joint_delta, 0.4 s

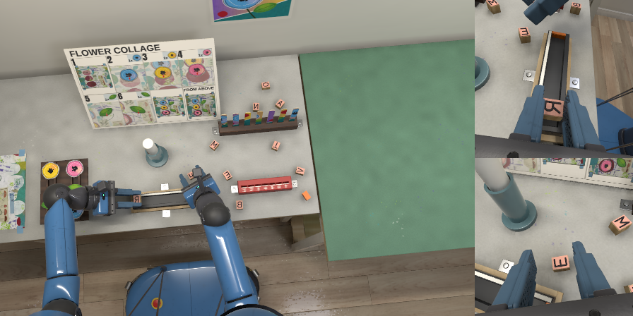R joints -12 -14 101 15 -41 159, 483 -94 79, 67 31 -68, 43 -90 1, 44. L joints 6 0 83 53 -91 80, 425 75 77, 0 -80 -60, -100 0 0, 25. Torso joints 845. Base. Camera 198 -206 1383, 24 -2 -97, -9 -100 0

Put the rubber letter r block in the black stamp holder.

R499529404523565472500 L499504465496525478489 B500500500
